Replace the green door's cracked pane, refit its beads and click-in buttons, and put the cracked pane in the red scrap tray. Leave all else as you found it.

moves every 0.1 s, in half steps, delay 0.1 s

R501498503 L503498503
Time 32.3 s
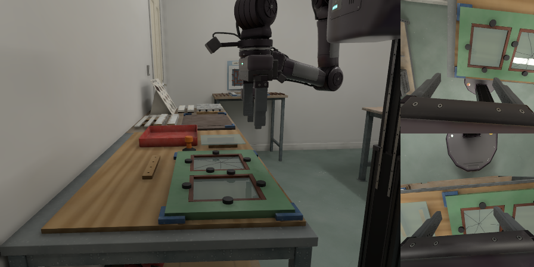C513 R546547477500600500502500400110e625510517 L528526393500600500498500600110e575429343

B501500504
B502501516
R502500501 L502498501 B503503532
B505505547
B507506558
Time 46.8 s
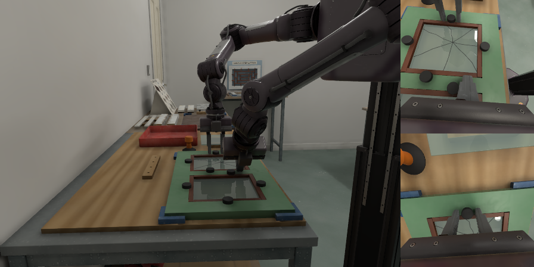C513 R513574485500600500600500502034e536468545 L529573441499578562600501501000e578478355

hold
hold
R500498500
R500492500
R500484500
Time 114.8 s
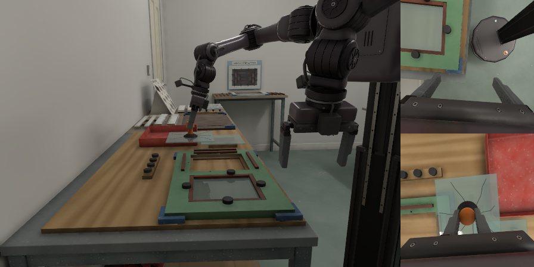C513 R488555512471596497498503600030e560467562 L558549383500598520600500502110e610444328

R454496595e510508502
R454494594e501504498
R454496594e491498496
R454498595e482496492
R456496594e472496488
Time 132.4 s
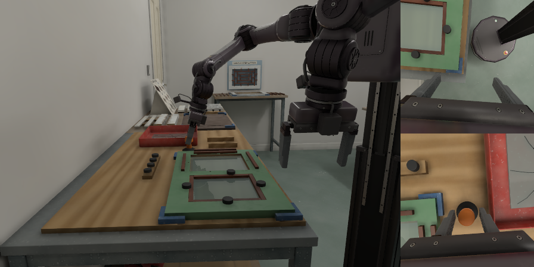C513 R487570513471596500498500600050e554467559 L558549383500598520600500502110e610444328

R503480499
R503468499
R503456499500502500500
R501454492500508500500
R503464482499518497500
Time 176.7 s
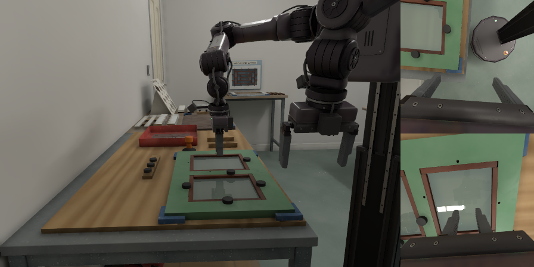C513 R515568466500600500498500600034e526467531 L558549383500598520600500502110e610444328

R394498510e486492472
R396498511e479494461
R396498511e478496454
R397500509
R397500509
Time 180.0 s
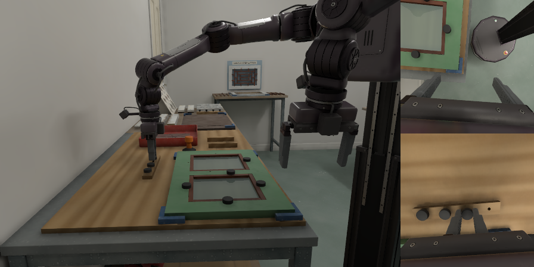C513 R458573471500600500498500600023e517470505 L558549383500598520600500502110e610444328

R547474511
R567484515
R588494524
R600498525e528494572
R605500524e532494568
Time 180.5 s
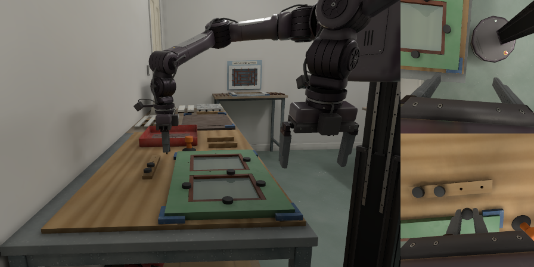C513 R470567474500600500498500600023e521466522 L558549383500598520600500502110e610444328

R607502525e533498561
R607502525e533498555
R605502524e537502552
R597502521
R587504519
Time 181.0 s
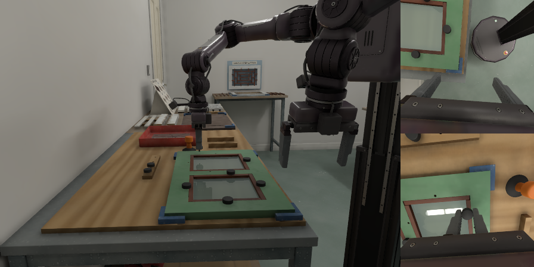C513 R498567481500600500498500600023e532465540 L558549383500598520600500502110e610444328

R564502514
R540500508
R520500504
hold
hold
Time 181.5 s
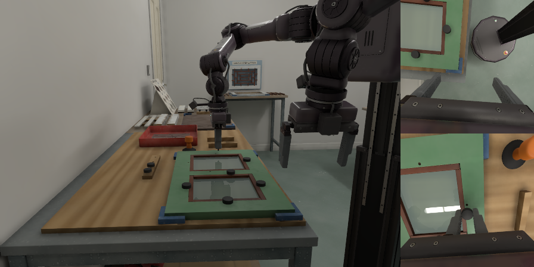C513 R516568485500600500498500600023e538466547 L558549383500598520600500502110e610444328

hold
R496500498
R492502499
R490504498
R492506499
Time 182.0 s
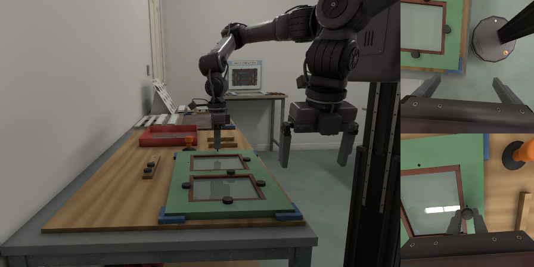C513 R515569485500600500498500600023e538467547 L558549383500598520600500502110e610444328

R496506500
R500506500
R503508499
R503508499
hold
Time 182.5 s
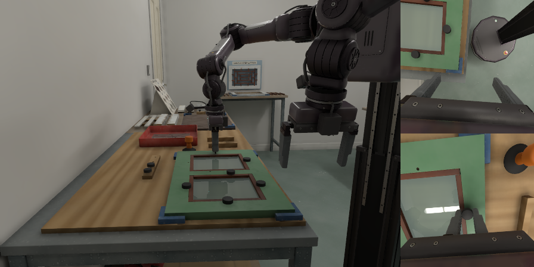C513 R513571485500600500498500600023e537467546 L558549383500598520600500502110e610444328

hold
hold
R503504499
R503512499
R502516501
R502516501
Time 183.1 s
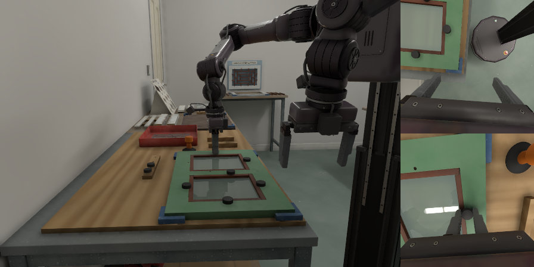C513 R513573485500600500498500600023e536468545 L558549383500598520600500502110e610444328

R503520499
R502526501
R502518501
R502508501
R502500501
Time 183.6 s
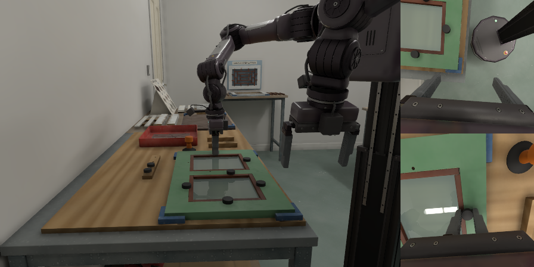C513 R513574485500600500498500600023e536468544 L558549383500598520600500502110e609444329

R503494499
R503492499499500502500
hold
hold
R503492499
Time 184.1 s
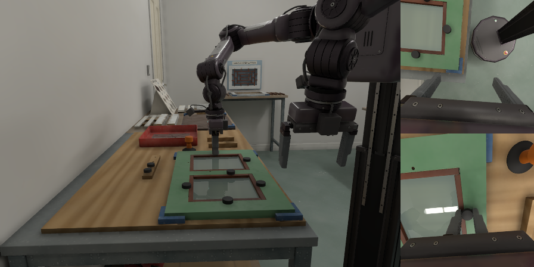C513 R513574485500600500498500600023e536468545 L558549383500598520600500502110e610444328

R503492499500500500511
hold
R503494499
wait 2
R501488498
R493480495
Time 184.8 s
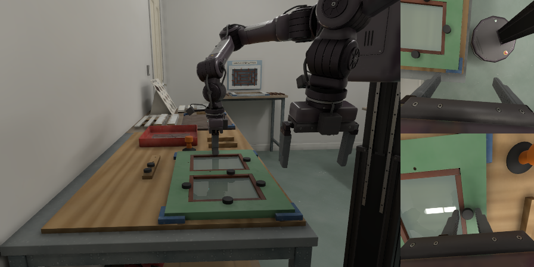C513 R513573485500600500498500600034e536468545 L558549383500598520600500502110e610444328

R479474483
R463476469e470488468
R442484456e456490445
R425492445e451496432
R420496438e451502421
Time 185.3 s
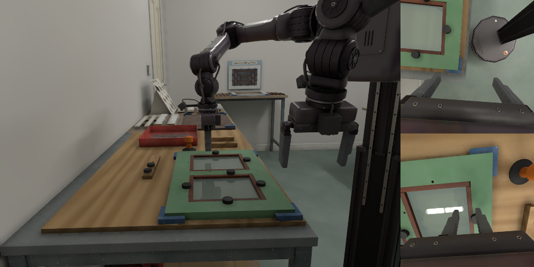C513 R504568479500600500498500600034e531466539 L558549383500598520600500502110e610444328

R416498437e454504413
R416500437e459504407
R418500437e465508403
R418498437e472510397
R418498437e478510387
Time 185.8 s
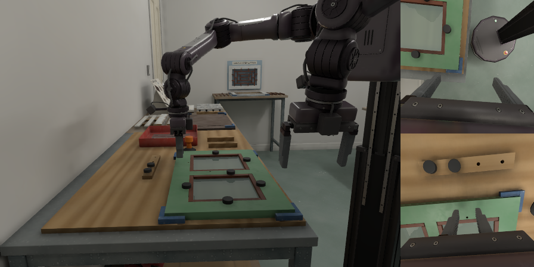C513 R483568463501600500498500600034e519467516 L558549383500598520600500502110e610444328

R422498443
R429496451
R452498465
R472498480
R488498493
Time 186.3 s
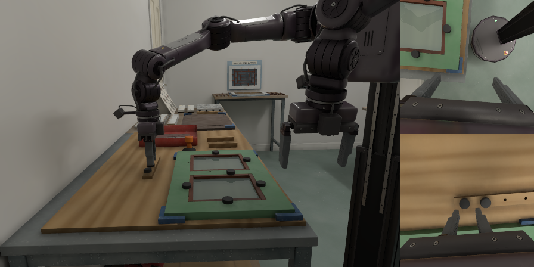C513 R461568446501600500498500600034e517470488 L558549382500598520600500502110e610444328

hold
hold
hold
hold
hold
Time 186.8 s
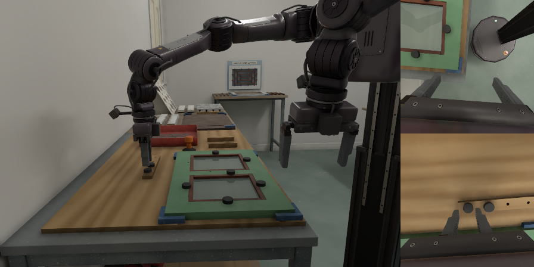C513 R459568445500600500498500600034e517471484 L558549383500598520600500502110e610444328

R505498504
R507498505
hold
hold
hold
R504506502
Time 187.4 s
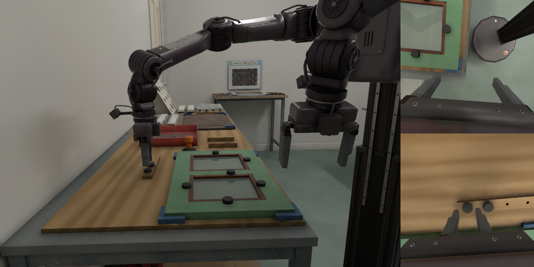C513 R459568446500600500498500600034e517471485 L558549383500598520600500502110e610444328

R503516503
R503522503
R503520503
R506516502
R506512502
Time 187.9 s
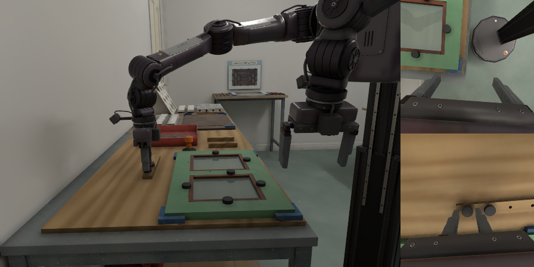C513 R459572446500600500498500600034e518474483 L558549383500598520600500502110e610444328

hold
hold
R506498502500500500466
hold
hold
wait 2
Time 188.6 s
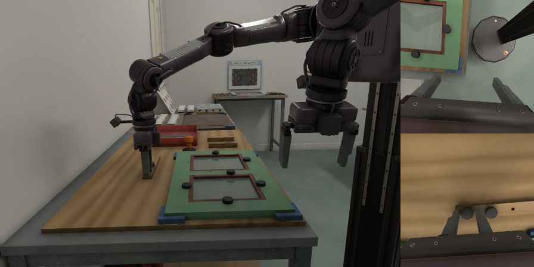C513 R459575446500600500498500600034e518475482 L558549383500598520600500502110e610444328

hold
R504496502
R504484502
R506472502
R516466502
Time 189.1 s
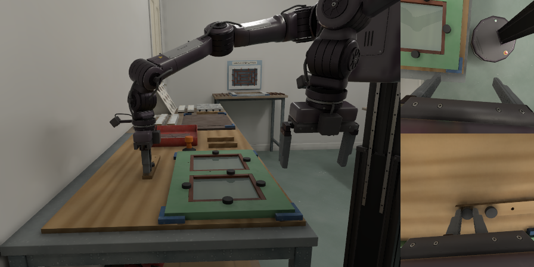C513 R459574446500600500498500600023e518475482 L558549383500598520600500502110e610444328

R532468500
R557476498
R578486494
R597494491
R608500491
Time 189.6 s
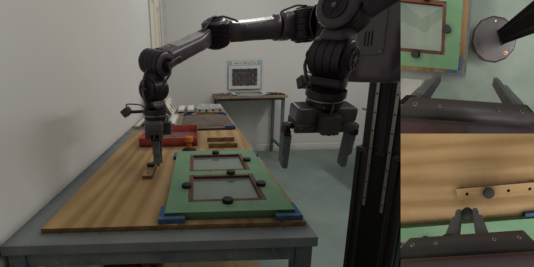C513 R470567445500600500498500600023e516469496 L558549383500598520600500502110e610444328

R613504489
R613504489e503502525
R606502490e502500516
R594500492
R570500494
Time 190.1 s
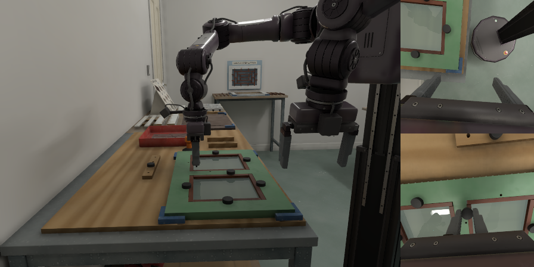C513 R496568443500600500498500600023e517469507 L558549383500598520600500502110e610445328

R545502497
R520500498 L502500501
R507500499
hold
hold
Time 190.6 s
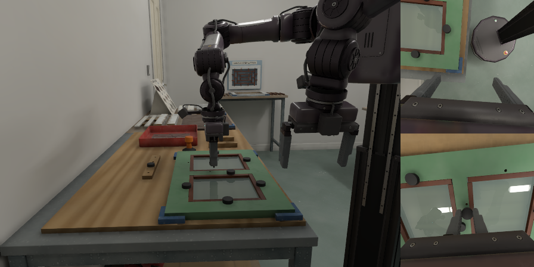C513 R509568441500600500498500600023e518470508 L558549383500598520600500502110e610445328

hold
hold
hold
R500498500
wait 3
R497502501
R493504501
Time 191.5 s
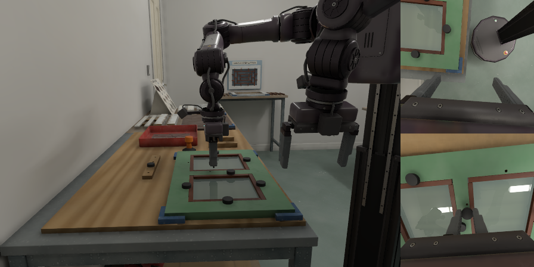C513 R509568441500600500498500600023e518470508 L558549383500598520600500502110e610445328

R490506502
R491506501
R496506500
R499508502
R501508503
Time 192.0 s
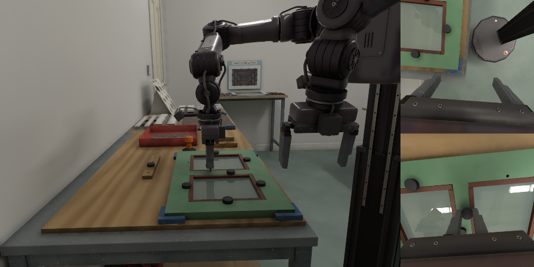C513 R506570441500600500498500600023e517470507 L558549383500598520600500502110e610445328

R504508502
hold
R504502500500500500500
hold
hold
R504504502
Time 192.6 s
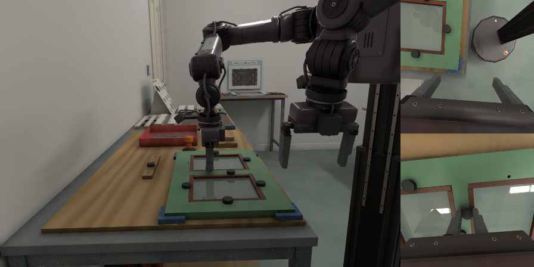C513 R506572441500600500498500600023e517471507 L558549383500598520600500502110e610445328

R504512502
R504516502
R502516501
R502522501
R502526501
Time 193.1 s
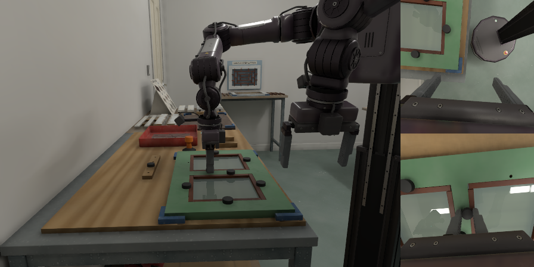C513 R506574441500600500498500600023e517472506 L558549383500598520600500502110e610445328

R502518501
R502510501
R502502501
R502496501
R502494501
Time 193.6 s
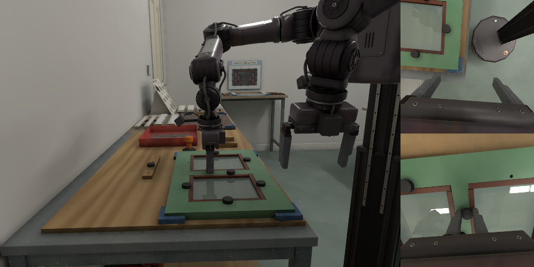C513 R506574441500600501498499600023e517473506 L558549383500598520600500502110e610445329

hold
R502494501
hold
R502494501500500500511
hold
R502496501
hold
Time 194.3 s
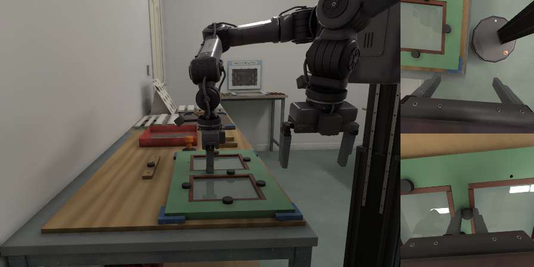C513 R506574441500600501498499600023e517472506 L558549383500598520600500502110e610445328

hold
R501488503
R494480504
R478476510
R460476518
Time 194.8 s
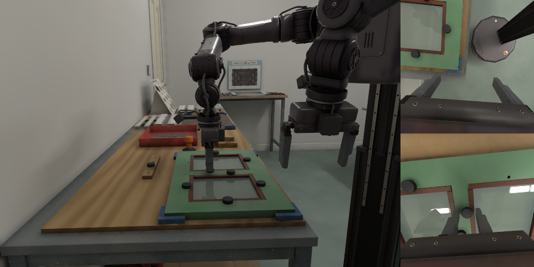C513 R506571441500600500498500600034e517471507 L558549383500598520600500502110e610445328

R438484524
R423492529
R413496533
R407498535
R407500537e496496472
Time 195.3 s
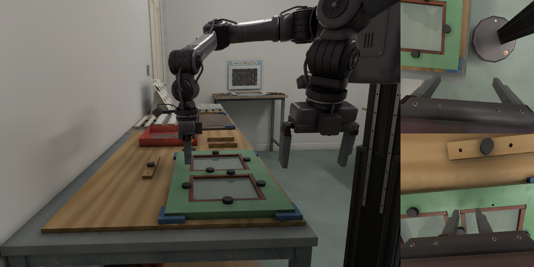C513 R487568448501600500498500600034e518469508 L558549383500598520600500502110e610445328

R407500535499500502500e494500463
R415498532e494504456
R428498528
R448496520
R473498513
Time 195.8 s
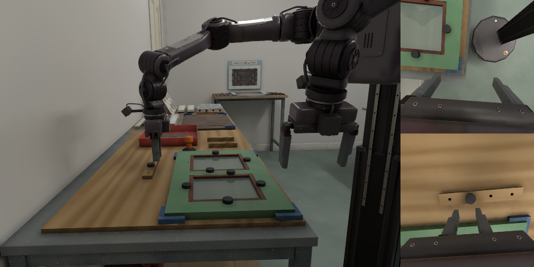C513 R463568457500600500498500600034e516469500 L558549383500598520600500502110e610445328

R491498505
R499498502
hold
hold
hold
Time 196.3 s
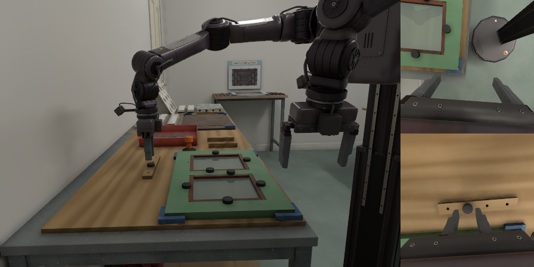C513 R458568458500600500498500600034e516470497 L558549383500598520600500502110e610445328

hold
R506498500
hold
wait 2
R504508502
R504518502
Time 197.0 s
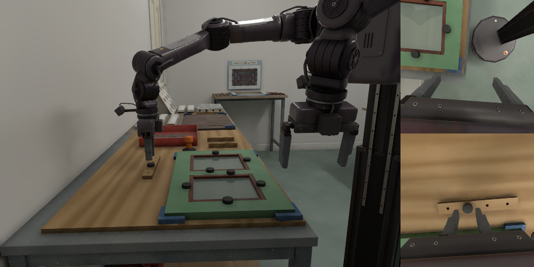C513 R459568458500600500498500600034e516470497 L558549383500598520600500502110e610445328

R506522502
R504520502
R504516502
R504512502
hold
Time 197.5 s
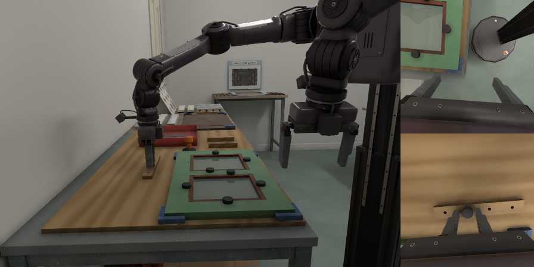C513 R459574458500600500498500600034e516473496 L558549383500598520600500502110e610445328

hold
R504498502500500500466
hold
R504498500
hold
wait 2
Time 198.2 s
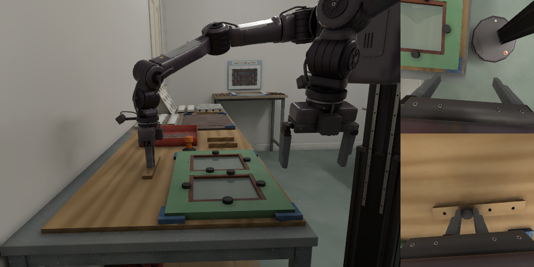C513 R459575458500600500498500600023e517474495 L558549383500598520600500502110e610445328

R504496502
R504486502
R506476502
R512468503
R523468503
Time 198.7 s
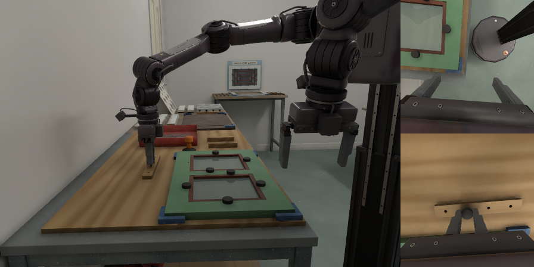C513 R459572458500600500498500600023e516472496 L558549383500598520600500502110e610445328

R543474505
R565484510
R586494512
R597500512
R595502511
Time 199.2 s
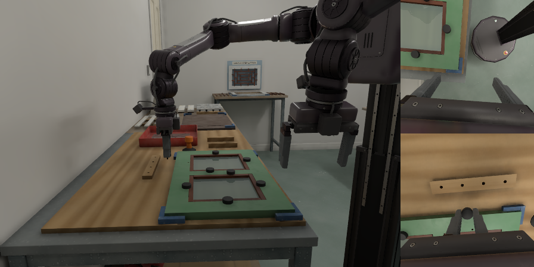C513 R475567461500600500498500600023e518468511 L558549383500598520600500502110e610445328

R585504509e511500537
R560502506e510498524
R538500503e504498510
R519500501
R506500500
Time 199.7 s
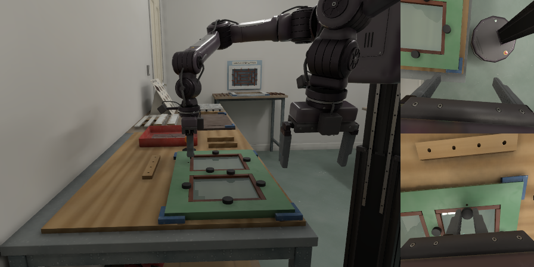C513 R492568463500600500498500600023e522467523 L558549383500598520600500502110e610445328

hold
hold
R497502501
R494504500
R492504499
R491504501
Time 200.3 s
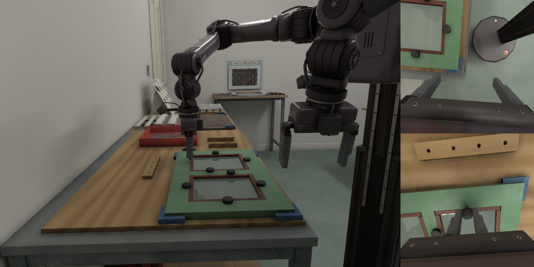C513 R491569463500600500498500600023e522468522 L558549383500598520600500502110e610445328

R496506500
R502508501
R504508502
R502508501
hold
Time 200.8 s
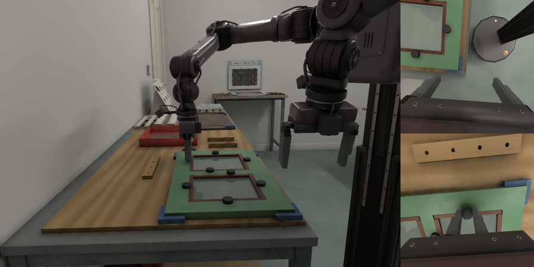C513 R489571463500600500498500600023e521469521 L558549383500598520600500502110e610445328

hold
hold
R504504502
R504512502
R502516501
R502516501
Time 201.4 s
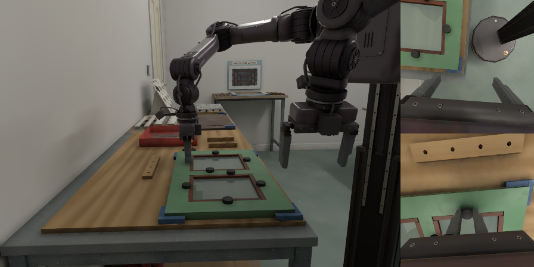C513 R489573463500600500498500600023e521469521 L558549383500598520600500502110e610445328

R504522502
R504526502
R504520502
R504510502
R504502502
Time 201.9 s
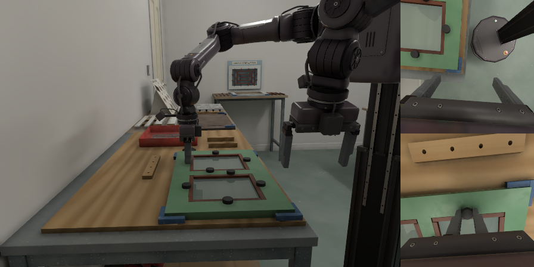C513 R489574463499600500498500600023e521470520 L558549383499598520600500502110e610445329

R504496502
R504494502
hold
hold
hold
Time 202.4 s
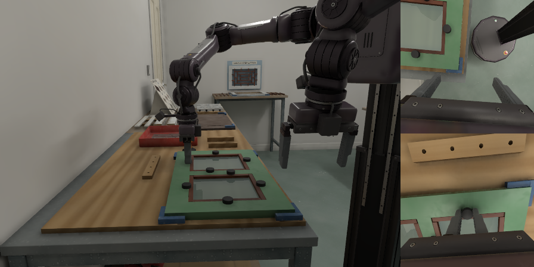C513 R489574463500600500498500600023e521470521 L558549383500598520600500502110e610445328

R504496500500500500511
hold
hold
hold
R502486501
R502474501
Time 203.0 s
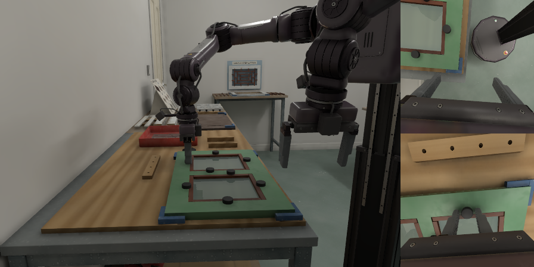C513 R489573463500600500498500600034e521470521 L558549383500598520600500502110e610445328

R505462504
R511452509500500500540
R523446523500500500540
R535442534500500500540
R547442548500500500540
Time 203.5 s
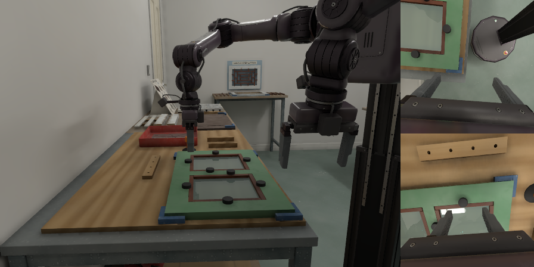C513 R493561466500600500498500600070e523466526 L558549383500598520600500502110e610445328

R555440555500500500536
R560440560e547478563
R558442559e550474558
R548452546
R537462535
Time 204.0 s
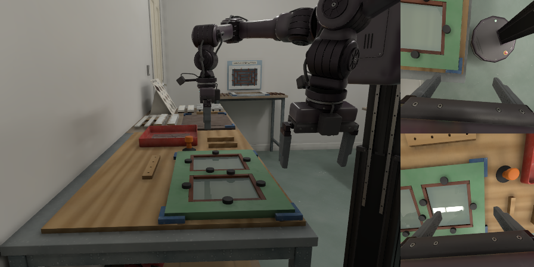C513 R507546481499600499498501600110e536460545 L558549383500598520600500502110e610445328

R531470530e529488525
R524476525e522480516
R519482517e515482511
R514490508e506488502
hold
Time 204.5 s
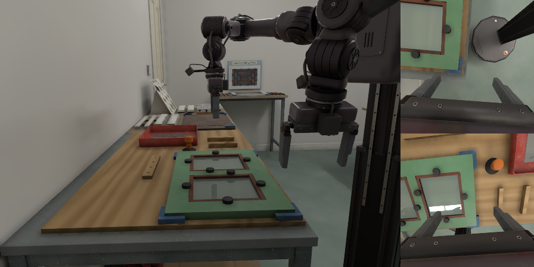C513 R513539488500600500498500600110e545458553 L558549383500598520600500502110e610445328

hold
hold
hold
hold
hold
